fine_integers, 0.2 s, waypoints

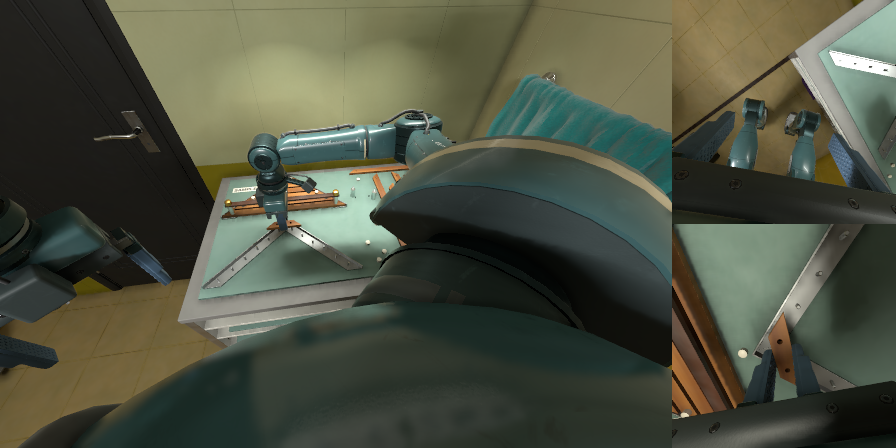R 448 -290 50, 0 0 -100, -73 68 0, 20. L 351 31 237, 0 0 -100, 0 -100 0, 110. Base. Head -51 48. Camera 79 -61 503, 42 -52 -75, -78 -63 0
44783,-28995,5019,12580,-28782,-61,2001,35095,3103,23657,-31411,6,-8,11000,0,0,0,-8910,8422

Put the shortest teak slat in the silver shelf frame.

44754,-29008,4995,12620,-28768,-55,0,35097,3118,23648,-31414,2,-3,11000,8,-7,2,-8906,8421
